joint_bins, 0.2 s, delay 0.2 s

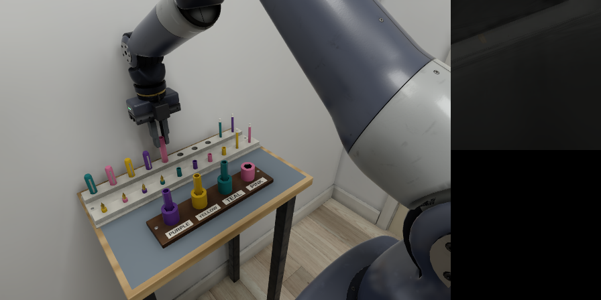R joints -4 59 57 0 64 4, 646 36 65, 0 0 -100, 0 -100 0, 14. Torso joints 517. Base. Camera 81 258 434, 66 -49 -57, -61 -79 -3

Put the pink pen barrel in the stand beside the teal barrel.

136 109 159 128 117 120 0 128 128 128 128
